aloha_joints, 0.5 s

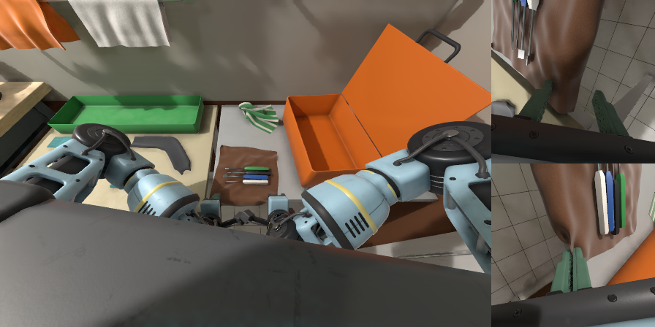R joints 108 12 -128 130 20 -90 35, 371 -43 792, 65 11 -75, 74 14 66, 3. L joints 94 25 -124 136 14 -106 42, 338 133 772, 64 12 -76, -74 -14 -65, 57. Torso joints 415. Base. Head 9 57. Camera 177 11 1309, 53 9 -84, 16 -99 0
[1.633, 0.434, -2.164, 2.365, 0.245, -1.850, 0.731, 0.52, 1.876, 0.215, -2.227, 2.275, 0.357, -1.570, 0.607, 0.02, 0.415, 0.000, 0.000, 0.000, 0.162, 0.999]

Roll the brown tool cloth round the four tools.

[1.658, 0.462, -2.150, 2.346, 0.264, -1.794, 0.701, 0.47, 1.877, 0.216, -2.227, 2.273, 0.358, -1.566, 0.606, 0.00, 0.415, 0.000, 0.000, 0.000, 0.161, 0.999]
